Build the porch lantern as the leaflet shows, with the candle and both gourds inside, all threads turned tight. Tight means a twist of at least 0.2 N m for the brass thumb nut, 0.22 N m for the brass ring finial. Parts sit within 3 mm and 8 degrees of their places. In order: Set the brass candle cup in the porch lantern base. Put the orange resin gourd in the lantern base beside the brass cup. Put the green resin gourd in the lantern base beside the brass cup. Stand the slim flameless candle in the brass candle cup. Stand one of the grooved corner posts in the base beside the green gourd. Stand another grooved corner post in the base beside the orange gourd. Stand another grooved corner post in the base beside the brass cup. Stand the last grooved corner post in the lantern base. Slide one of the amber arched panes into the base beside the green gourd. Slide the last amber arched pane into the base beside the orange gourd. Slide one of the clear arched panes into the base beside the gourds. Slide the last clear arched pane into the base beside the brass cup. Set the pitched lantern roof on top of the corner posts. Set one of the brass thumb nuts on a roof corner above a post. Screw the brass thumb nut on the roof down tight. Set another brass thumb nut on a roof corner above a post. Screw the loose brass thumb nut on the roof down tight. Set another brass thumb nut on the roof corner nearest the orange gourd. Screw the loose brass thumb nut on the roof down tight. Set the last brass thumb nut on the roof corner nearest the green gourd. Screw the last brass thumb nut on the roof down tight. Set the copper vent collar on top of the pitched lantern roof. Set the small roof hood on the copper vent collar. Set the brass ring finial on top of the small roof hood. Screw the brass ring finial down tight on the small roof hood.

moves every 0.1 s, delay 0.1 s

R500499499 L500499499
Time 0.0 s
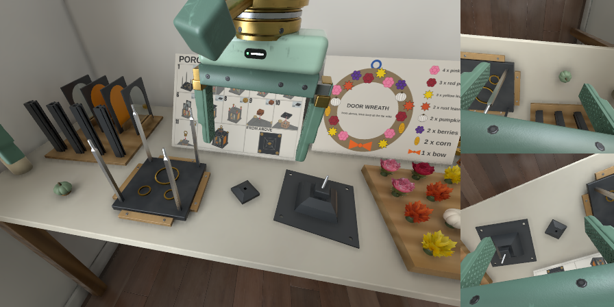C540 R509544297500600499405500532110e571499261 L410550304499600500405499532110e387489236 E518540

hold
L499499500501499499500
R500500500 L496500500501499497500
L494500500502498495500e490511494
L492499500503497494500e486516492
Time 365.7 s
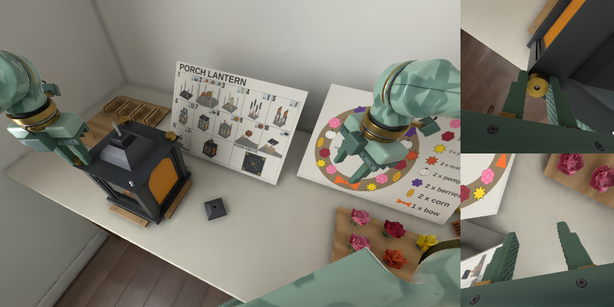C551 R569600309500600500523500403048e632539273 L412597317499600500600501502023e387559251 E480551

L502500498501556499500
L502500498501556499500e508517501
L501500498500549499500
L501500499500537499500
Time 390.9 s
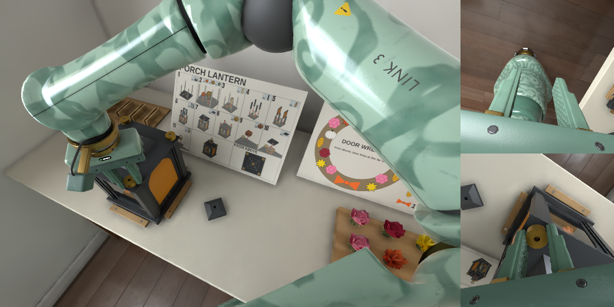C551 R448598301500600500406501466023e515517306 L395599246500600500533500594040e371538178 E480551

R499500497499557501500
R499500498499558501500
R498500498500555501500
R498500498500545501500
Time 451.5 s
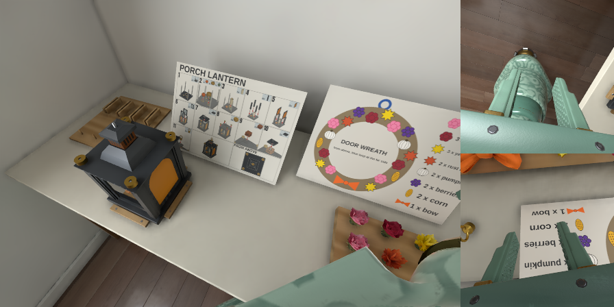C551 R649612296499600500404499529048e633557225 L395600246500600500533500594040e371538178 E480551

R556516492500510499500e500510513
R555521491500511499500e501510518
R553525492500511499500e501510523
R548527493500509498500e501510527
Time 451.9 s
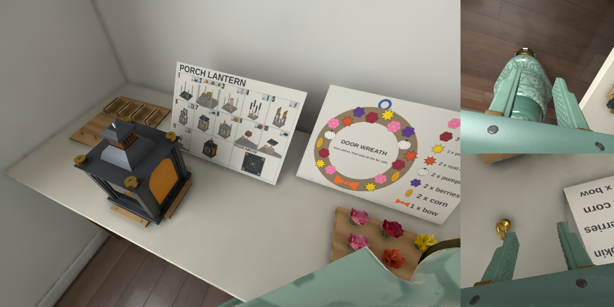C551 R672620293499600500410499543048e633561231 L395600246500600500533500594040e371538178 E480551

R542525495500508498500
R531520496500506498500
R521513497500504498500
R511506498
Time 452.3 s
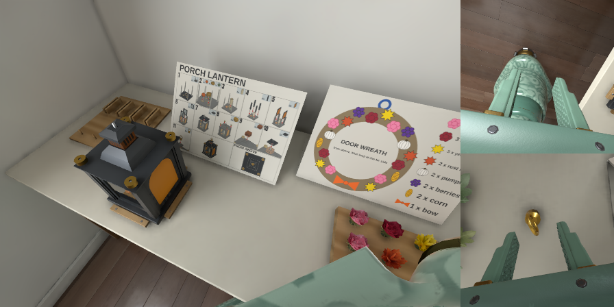C551 R687629291499600500415499552048e633564243 L395600246500600500533500594040e371538178 E480551

hold
hold
hold
R500506500
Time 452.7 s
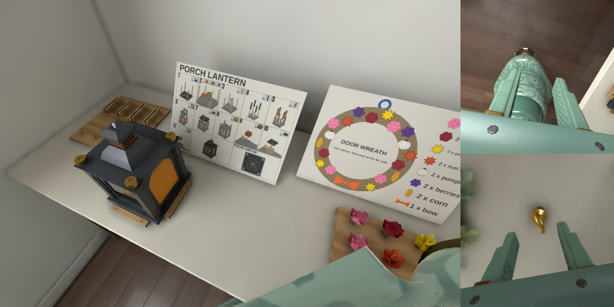C551 R689630291500600501415500553048e633564245 L395600246500600500533500594040e371538178 E480551

R500512500
R499519500500501500500
R499523500
R499525500500501500500
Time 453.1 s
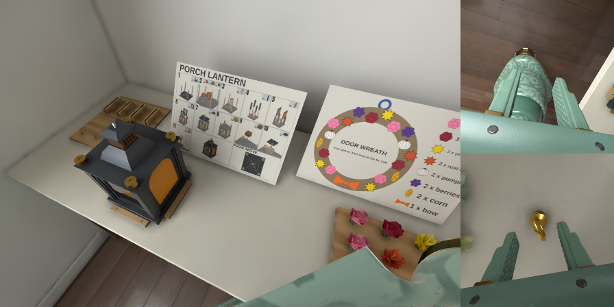C551 R689636291500600500416500554048e633566247 L395600246500600500533500594040e371538178 E480551

R500525501
R500520501500501500500
R500514500
R499507500
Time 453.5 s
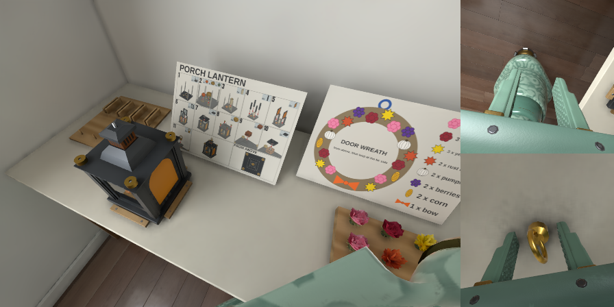C551 R689646291500600500416500555048e631570252 L395600246500600500533500594040e371538178 E480551

hold
hold
R501500500500500500464
hold
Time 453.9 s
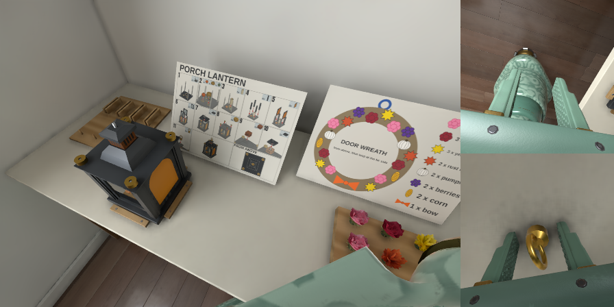C551 R688647291500600500416500555048e630570253 L395600246500600500533500594040e371538178 E480551

R500499500
hold
hold
hold
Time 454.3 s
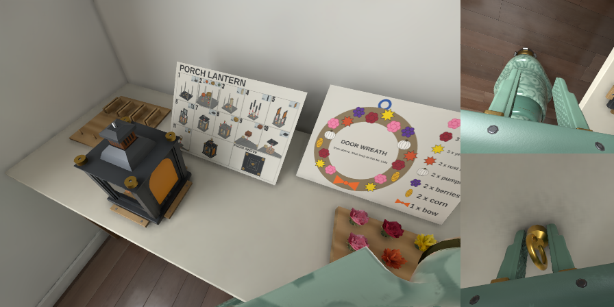C551 R689647291500600500416500555024e630570253 L395600246500600500533500594040e371538178 E480551

R500493500
R498485500500499500500
R491477501500495500500
R483472502500490500500
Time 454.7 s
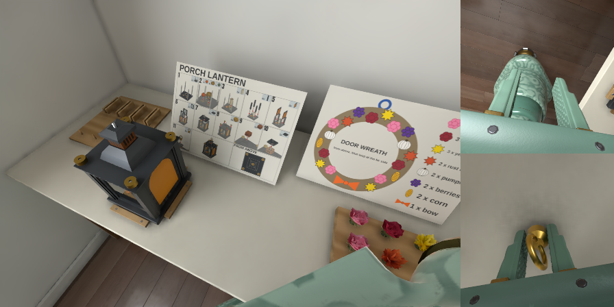C551 R688644291501600500416500554024e631569251 L395600246500600500533500594040e371538178 E480551

R475467502500486501500
R468465503500483501500e502492469
R466464504499481501500e500492474
R465464505499480501500
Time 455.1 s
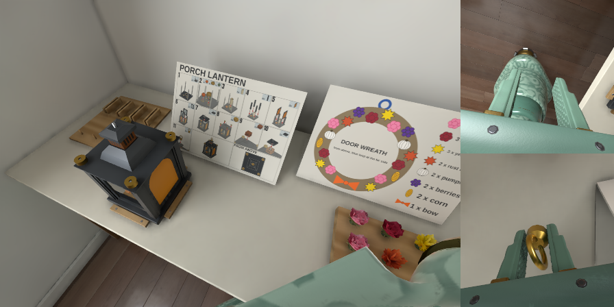C551 R679631292501600500408501538024e632566237 L395600246500600500533500594040e371538178 E480551

R465467505500480501500
R465472504500480501500
R465478504499480501500e500493490
R465483505499480501500e500495494
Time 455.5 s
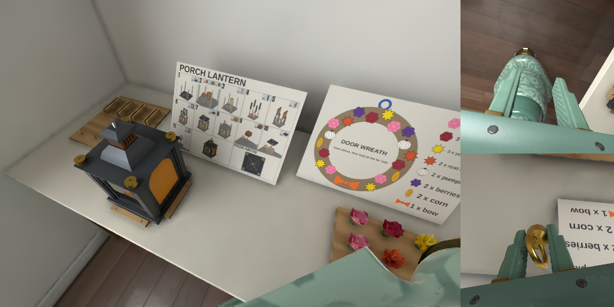C551 R662616295501600500400501507024e632561229 L395600246500600500533500594040e371538178 E480551

R465487506500480501500e500496495
R466490505500480501500e500497497
R465492504500480501500e500498498
R465493505500480501500e500499499
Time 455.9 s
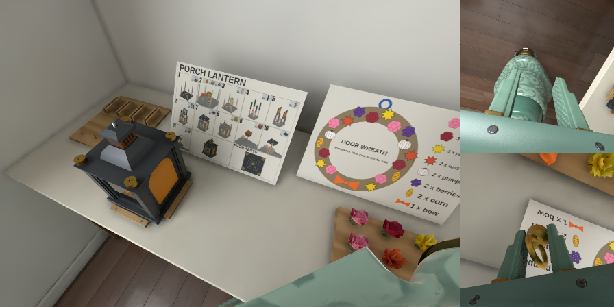C551 R648611297501600500402501478024e632559226 L395600246500600500533500594040e371538178 E480551

R465493505500480501500e501498502
R465493505500480501500e501499504
R465493505500480500500e502496505
R465493505500481500500e502497507
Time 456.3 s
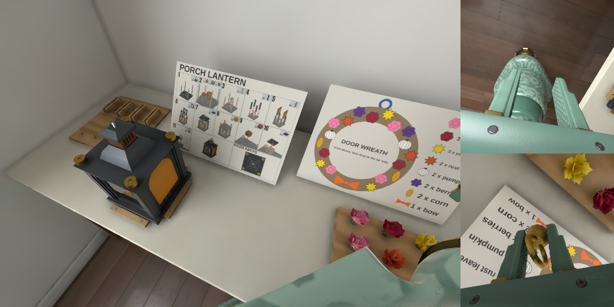C551 R635608298501600500411501454024e632558226 L395600246500600500533500594040e371538178 E480551

R465493504499481500500e503497509
R465492505500480501500e503497511
R466493505500480501500e503497513
R466492505500481500500e504495515
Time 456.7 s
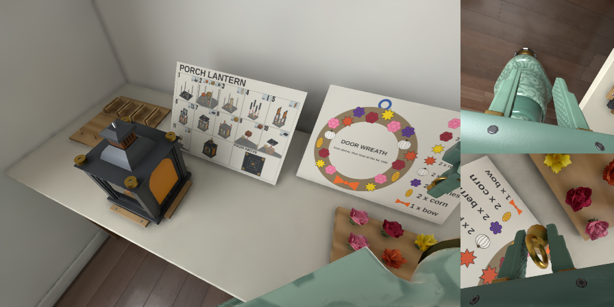C551 R621606300501600500427501431024e633557229 L395600246500600500533500594040e371538178 E480551

R466493504500481500500e504493517
R465493505500480501500e504493519
R465492505500480501500e503495522
R466493505500481500500e503495524
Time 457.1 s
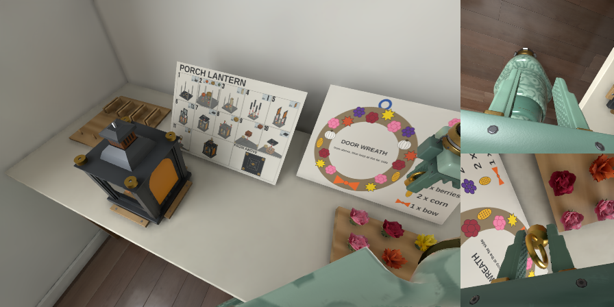C551 R606603302501600500450501414024e635554236 L395600246500600500533500594040e371538178 E480551

R466493505500481500500e502494527
R465493505499480500500e502493530
R465492504500480501500
R465492504500480501500
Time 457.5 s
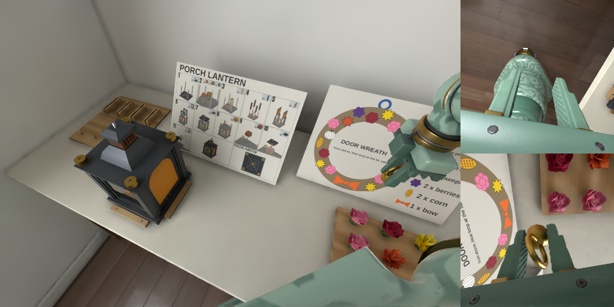C551 R592600305501600500476500403024e636552248 L395600246500600500533500594040e371538178 E480551

R466492504500481500500
R466492505500481500500
R466493505500481501500
R465493504500480501500
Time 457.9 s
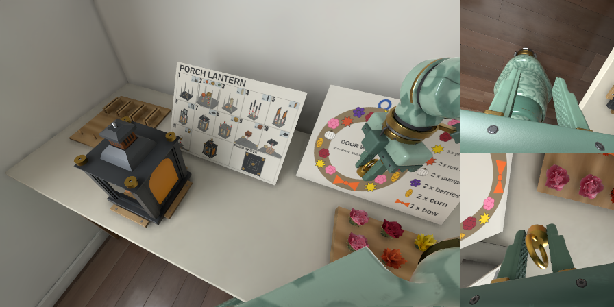C551 R576597307501600500508500400024e635546263 L395600246500600500533500594040e371538178 E480551

R465493504500481500500
R465492505500481500500
R466492505500480501500
R466492505500481501500
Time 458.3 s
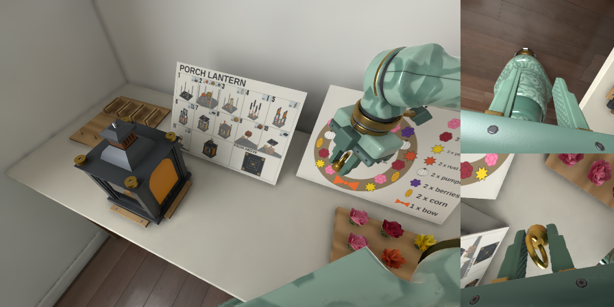C551 R561594309501600500536499407024e629539280 L395600246500600500533500594040e371538178 E480551

R466492505500481501500
R465492505500480501500e474482533
R465492505500480501500e472483529
R465492505501481501500e469484528
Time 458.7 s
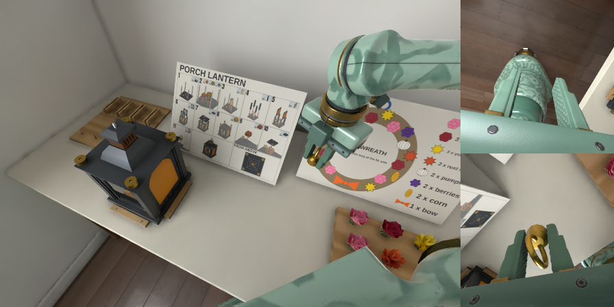C551 R547591311501600500561499421024e619532295 L395601246500600500533500594040e371538178 E480551

R466492505501481501500
R466492505500480500500
R466493504500481500500
R466492504500481501500
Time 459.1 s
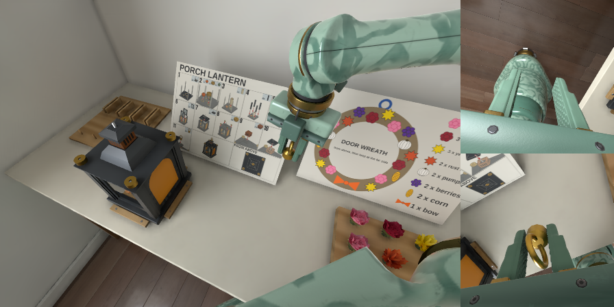C551 R534588313501600500579499438024e606525306 L395600246500600500533500594040e371538178 E480551

R466492505500481501500
R466492505500481501500
R465492505501480500500
R466493504501480500500
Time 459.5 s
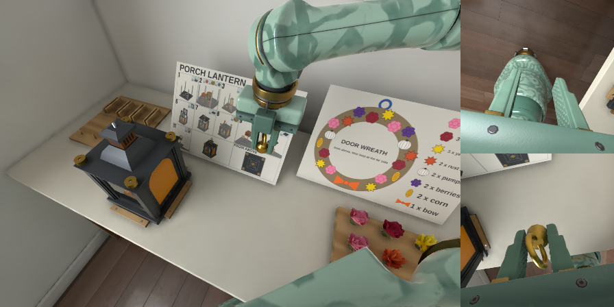C551 R518585315501600500594499466024e592523314 L395600246500600500533500594040e371538178 E480551

R466493504500481501500
R466492505500481501500
R467492505500481501500
R466492504501481500500
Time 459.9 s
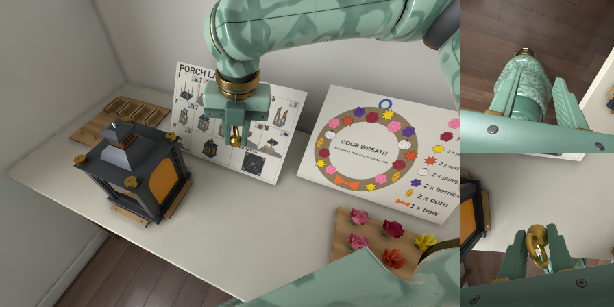C551 R505582317501600500600499490024e577522319 L395600246500600500533500594040e371538178 E480551

R466493504501480500500
R466493505501480501500
R466492505500481501500
R466492505500481500500
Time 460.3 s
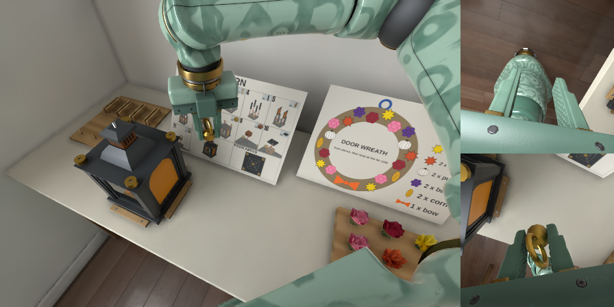C551 R489579319500600500598500522024e563523321 L395600246500600500533500594040e371538178 E480551

R466493504501480500500
R466493504501480501500
R466492505500481501500
R466492505500481501500
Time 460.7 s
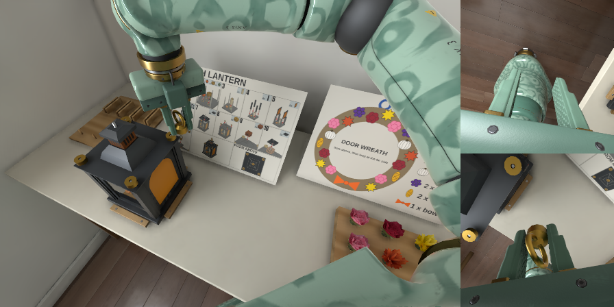C551 R477577321500600500589500546024e549524321 L395600246500600500533500594040e371538178 E480551

R467493505501481501500
R467493505501481500500
R467493505501481500500
R466493505501481501500
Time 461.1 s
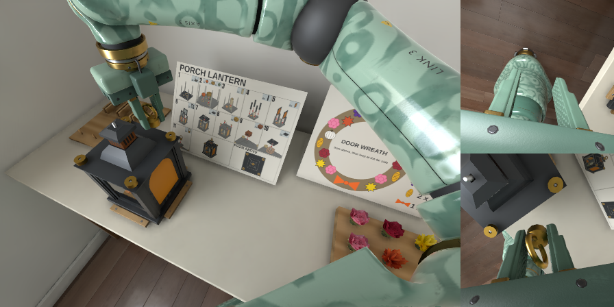C551 R460573323501600499570500571024e534526318 L395600246500600500533500594040e371538178 E480551

R466495505501481501500
R466496505501481501500
R468498505501482501500
R473499505501484500500
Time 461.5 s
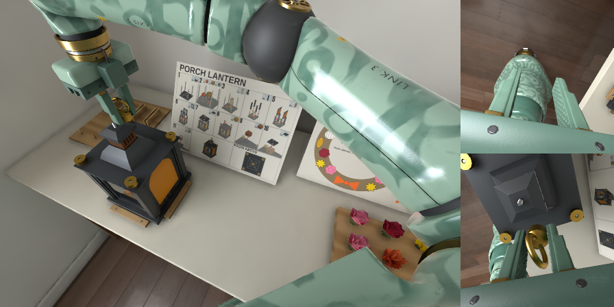C551 R446572325500600499548501588024e518529311 L395600246500600500533500594040e371538178 E480551

R484500503501490500500
hold
hold
hold
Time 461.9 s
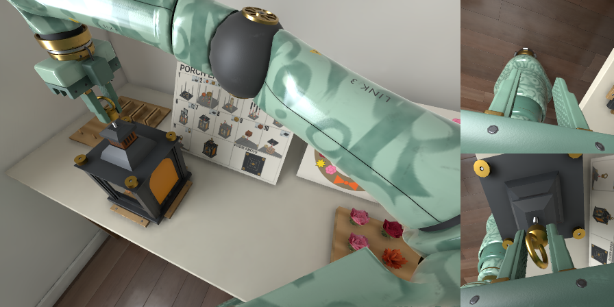C551 R440572326500600500536500593024e508530304 L395600246500600500533500594040e371538178 E480551

hold
R495499500500498500500
R492500501500496500500
R494500500501496500500
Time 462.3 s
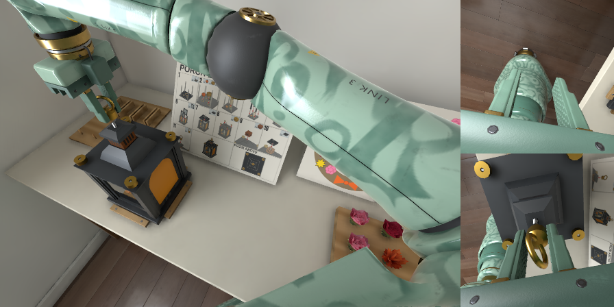C551 R439572326500600499535501594024e507529303 L395600246500600500533500594040e371538178 E480551

hold
hold
hold
hold
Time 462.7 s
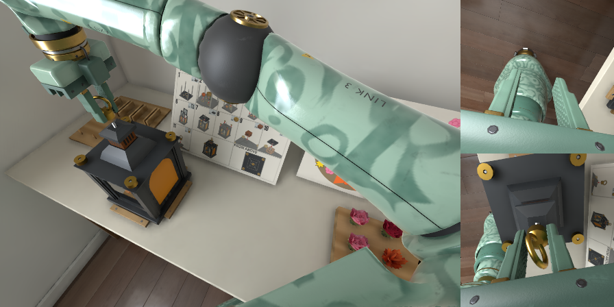C551 R438572326500600500532500595024e505529301 L395600246500600500533500594040e371538178 E480551

hold
R501501500500501500500
R501503500499502500500
R501505500499503500500
R500505499500503500500
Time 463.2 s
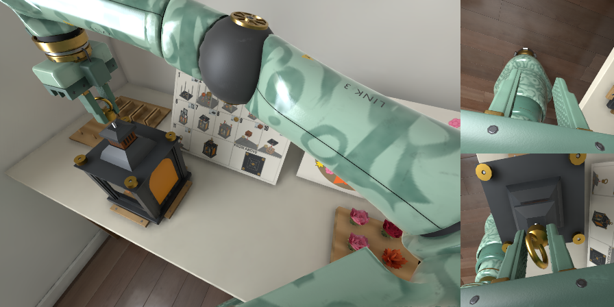C551 R438573326500600500534500594024e505530301 L395600246500600500533500594040e371538178 E480551

R501505500500503500500
R501505500500502500500
R501505500
R500505499500501500500
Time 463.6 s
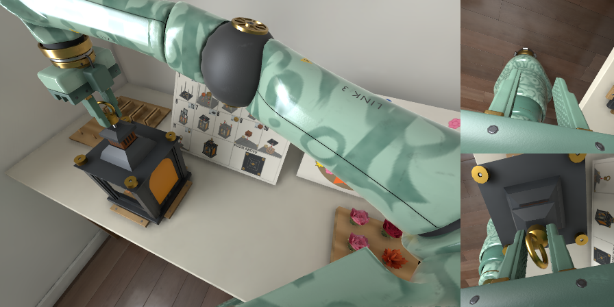C551 R438575326500600500538500593024e505531301 L395600246500600500533500594040e371538178 E480551

R500505499
R500506499
R501505500
hold
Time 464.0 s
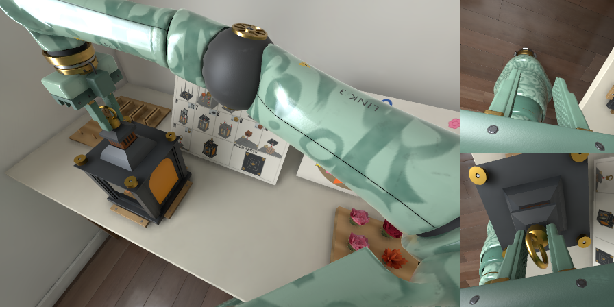C551 R438578326500600499538500592024e506533302 L395600246500600500533500594040e371538178 E480551

hold
hold
R501499500
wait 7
R501499500500502500504
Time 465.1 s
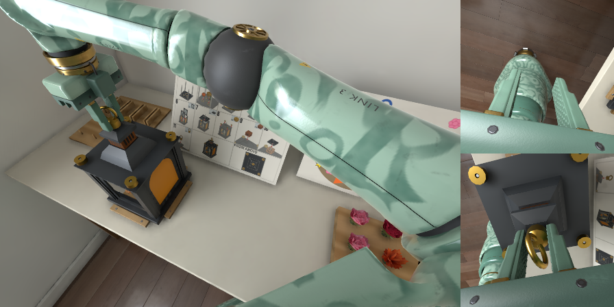C551 R438578326500600500538500592024e506533302 L395600246500600500533500594040e372538178 E480551

R501500500500515500500
R501501500500530501500
R501501500500543501500
R501501500500552500500
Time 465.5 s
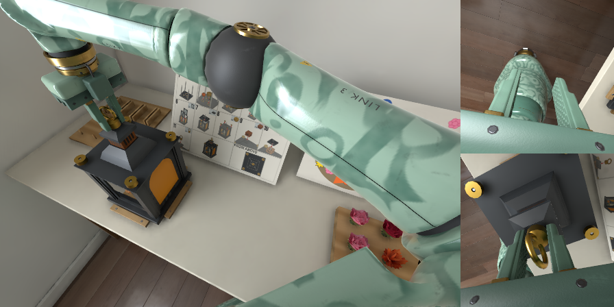C551 R438578326500600500557500582024e506533303 L395600246500600500533500594040e371538178 E480551

R501501500499557500500
R502501499499558500500e502492501
R502501499500557500500
R502501499500557500500
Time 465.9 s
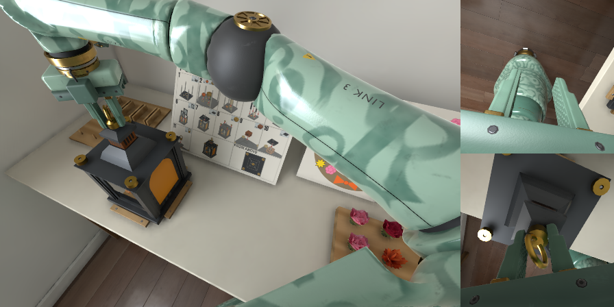C551 R438578326499600500600501508024e507530303 L395600246500600500533500594040e372538178 E480551

R501501499500557500500
R501501498499557500500e500491498
R501501498499557500500
R501501498499557500500e500497499
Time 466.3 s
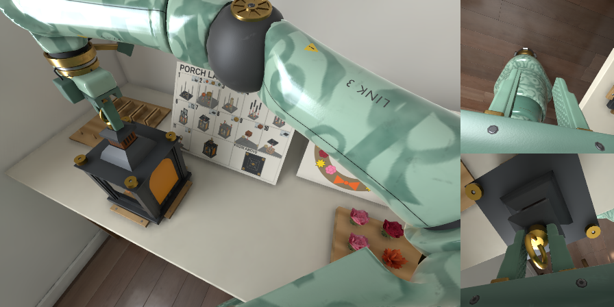C551 R438578326500600501580501440024e507527303 L395600246500600500533500594040e371538178 E480551

R501501498500557500500
R501501498499557500500e501502500
R501501498499557500500
R500501498499557500500e499504499
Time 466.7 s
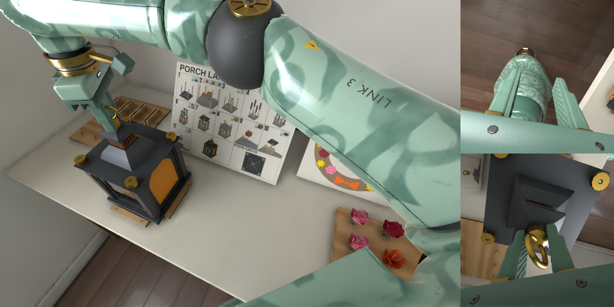C551 R439578326500600501510501401024e507526302 L395600246500600500533500594040e372538178 E480551

R500501498499557500500
R500501498499557500500
R500501498499557501500e500501501
R499501498499557501500
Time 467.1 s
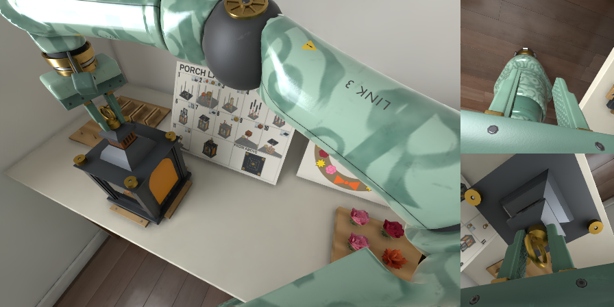C551 R438578326501600501427501432024e506525301 L395600246500600500533500594040e371538178 E480551

R499501498499557501500e498503500
R499501499499557501500
R499501499500557501500e499502501
R499501499500557501500
